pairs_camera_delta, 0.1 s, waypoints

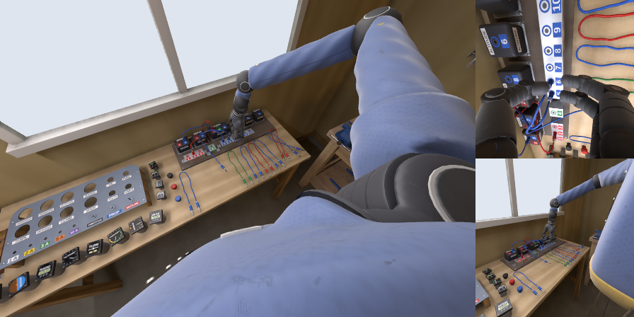R -22 -159 989, -16 43 89, 37 86 -36, 17, tips 0 -20 159, 15 19 160, -15 19 160. Base. Head -24 57. Camera 859, 0 -55 -84

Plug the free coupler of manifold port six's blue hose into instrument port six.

position x=+10 y=+14 z=-33 rotation rx=-5.5 ry=+3.4 rz=+5.5 grip=+1 thumb thumb_x=+0 thumb_y=+0 thumb_z=+0 index index_x=+0 index_y=+0 index_z=+0 middle middle_x=+0 middle_y=+0 middle_z=+0 | base forward=+0 left=+0 turn_left=+0.2 | head pan=+0.1 tilt=+0.0
